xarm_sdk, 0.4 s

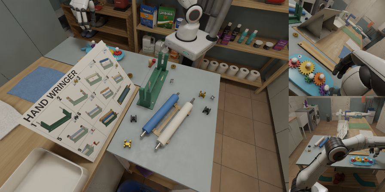R 641 -364 165, 2 -1 -100, 87 49 1, 40, tips 21 36 176, 34 97 178, 9 97 178, -14 57 94, -31 56 85. Base. Camera 984 503 593, -40 -43 -81, -73 68 0
arm.set_servo_cartesian([641.4, -364.4, 164.6, 179.4, 0.8, 119.3])
arm.set_gripper_position(248)
arm.move_thumb(21.4, 35.9, 176.4)
arm.move_index(33.5, 97.0, 178.2)
arm.move_middle(8.8, 97.0, 177.8)
arm.move_ring(-14.4, 57.0, 93.8)
arm.move_little(-30.6, 55.6, 84.8)
base.move(0.0, 0.0, 0.0)

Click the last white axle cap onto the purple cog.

arm.set_servo_cartesian([630.1, -356.9, 188.1, 179.6, 0.4, 119.4])
arm.set_gripper_position(249)
arm.move_thumb(21.5, 35.8, 176.4)
arm.move_index(33.5, 96.7, 178.2)
arm.move_middle(8.8, 96.6, 177.8)
arm.move_ring(-14.4, 56.9, 93.7)
arm.move_little(-30.2, 55.6, 84.9)
base.move(0.1, -0.1, 0.0)
